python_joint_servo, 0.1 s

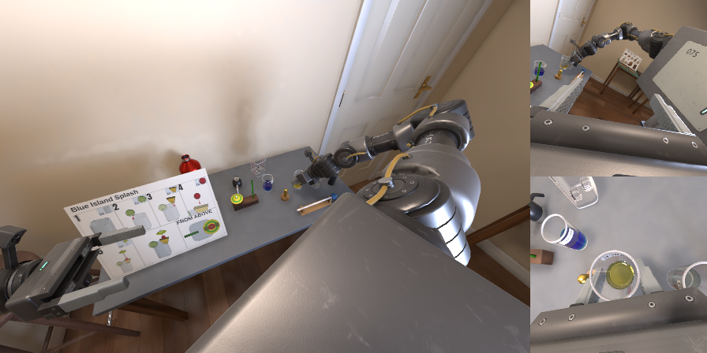R joints 46 88 -90 111 -14 -22 -80, 415 -544 86, 55 1 -84, -6 -100 -6, 51. L joints 45 39 -38 124 -52 34 -94, 356 52 390, -37 -92 -7, -88 33 34, 110. Torso joints 803. Base. Head -42 48. Camera 108 -54 718, 50 -46 -74, -67 -74 0
right.servo_j([0.796, 1.538, -1.564, 1.936, -0.239, -0.375, -1.394])
right.gripper.move(0.051)
left.servo_j([0.784, 0.677, -0.658, 2.165, -0.910, 0.591, -1.639])
left.gripper.move(0.110)
torso.move(0.803)
base.move(0.000, 0.000, 0.000)
head.move(-0.740, 0.830)

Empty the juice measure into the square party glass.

right.servo_j([0.875, 1.554, -1.475, 1.928, -0.408, -0.338, -1.171])
right.gripper.move(0.045)
left.servo_j([0.784, 0.677, -0.657, 2.166, -0.911, 0.590, -1.639])
